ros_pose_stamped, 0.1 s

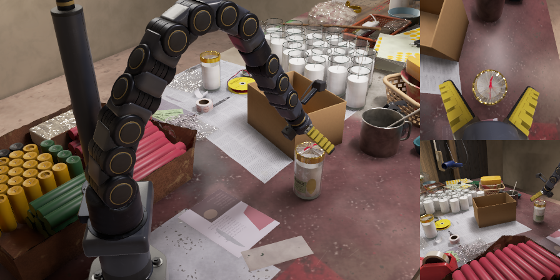R 431 270 158, 47 29 -83, 53 -85 0, 88. Camera 172 -699 795, 1 84 -54, 100 -5 -5
pose: {position: {x: 0.4308, y: 0.2701, z: 0.1581}, orientation: {x: -0.920, y: -0.264, z: -0.278, w: 0.080}}
gripper: {position: 0.0882}

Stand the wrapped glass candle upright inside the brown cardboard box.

pose: {position: {x: 0.4315, y: 0.2689, z: 0.1351}, orientation: {x: -0.920, y: -0.264, z: -0.277, w: 0.079}}
